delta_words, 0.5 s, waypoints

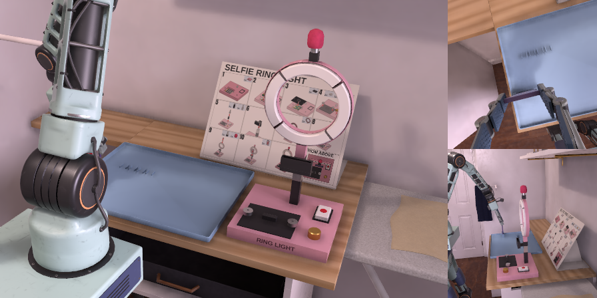R -320 619 1217, 12 94 32, 94 0 -35, 66. Base. Camera 754, 2 45 89, 100 -5 0

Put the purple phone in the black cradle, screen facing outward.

R right 4 up 45 close 9 B500500500
